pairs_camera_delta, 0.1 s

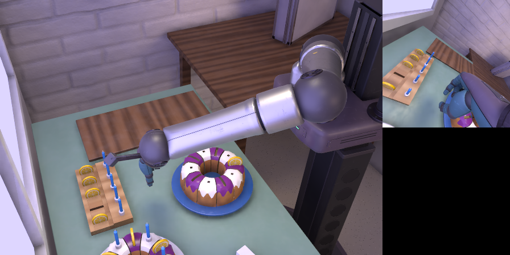R -115 134 1084, 1 77 64, -25 -62 75, 9, tips 15 30 124, 15 64 126, 6 44 74, -10 40 66, -21 39 59. Base. Camera 945, 0 -76 -65

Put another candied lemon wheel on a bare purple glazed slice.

position x=-62 y=+26 z=-11 rotation rx=+0.1 ry=-2.2 rz=-1.3 grip=+1 thumb thumb_x=+0 thumb_y=-1 thumb_z=+0 index index_x=+0 index_y=+0 index_z=+0 ring ring_x=+0 ring_y=+0 ring_z=+0 little little_x=+0 little_y=+0 little_z=+0 | base forward=+0 left=+0 turn_left=+0.0
